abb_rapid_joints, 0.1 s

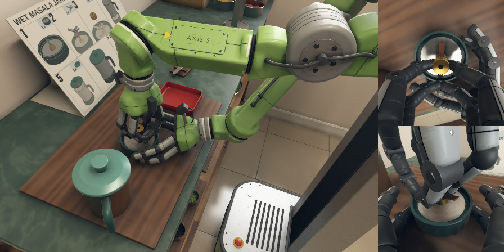R joints -61 11 33 15 63 46 20, 506 256 41, 90 35 -25, 37 -93 0, 126, tips 19 -73 146, 18 69 147, -18 54 146, -18 -53 146. L joints 9 -18 87 19 34 -107 90, 498 266 74, 0 0 -100, -43 -90 0, 18, tips 19 17 146, 18 -18 146, -18 -5 142, -18 5 142. Torso joints 829. Base. Camera 262 664 568, 20 -67 -71, -93 -35 7
T_ROB_R: MoveAbsJ [-61.3,10.8,32.9,14.9,62.5,46.4,19.5], vmax, fine, tool0;
T_ROB_R: g_MoveTo 126.1;
T_ROB_R: Set_thumb [18.5,-73.3,146.5];
T_ROB_R: Set_index [18.4,68.9,147.0];
T_ROB_R: Set_middle [-18.4,54.3,145.9];
T_ROB_R: Set_ring [-18.4,-53.1,146.0];
T_ROB_L: MoveAbsJ [9.1,-17.8,87.3,18.9,33.8,-107.0,89.7], vmax, fine, tool0;
T_ROB_L: g_MoveTo 18.2;
T_ROB_L: Set_thumb [18.7,16.5,145.9];
T_ROB_L: Set_index [18.4,-17.7,145.9];
T_ROB_L: Set_middle [-18.4,-5.2,141.6];
T_ROB_L: Set_ring [-18.4,4.7,141.6];
Set_torso [829.5];
Set_base [0.0,0.0,0.0];

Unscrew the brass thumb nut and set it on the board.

T_ROB_R: MoveAbsJ [-61.2,11.4,31.7,14.7,62.3,46.3,20.2], vmax, fine, tool0;
T_ROB_R: Set_thumb [18.5,-73.4,146.4];
T_ROB_R: Set_index [18.4,69.3,146.9];
T_ROB_R: Set_middle [-18.4,6.9,137.9];
T_ROB_R: Set_ring [-18.4,-6.8,138.0];
T_ROB_L: MoveAbsJ [8.1,-18.4,90.9,14.2,33.1,-104.7,120.5], vmax, fine, tool0;
T_ROB_L: g_MoveTo 3.0;
T_ROB_L: Set_thumb [18.7,-9.5,133.9];
T_ROB_L: Set_index [19.4,18.3,126.9];
T_ROB_L: Set_middle [-18.4,15.8,129.6];
T_ROB_L: Set_ring [-18.4,-16.3,128.6];
Set_base [0.1,0.2,0.0];
